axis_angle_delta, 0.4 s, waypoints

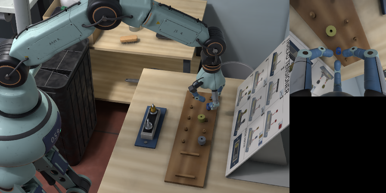R 601 150 49, 0 -1 -100, -45 89 -1, 27, tips 0 -21 132, 19 10 133, -19 10 132. Base. Camera 718 -1069 1182, -20 71 -67, 97 24 -4

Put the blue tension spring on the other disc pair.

position: -0.2 0.2 -2.5; gripper: 2.7; thumb: 0.0 0.0 0.0; index: 0.0 0.0 0.0; middle: 0.0 0.0 0.0
base: 0.0 0.0 0.0
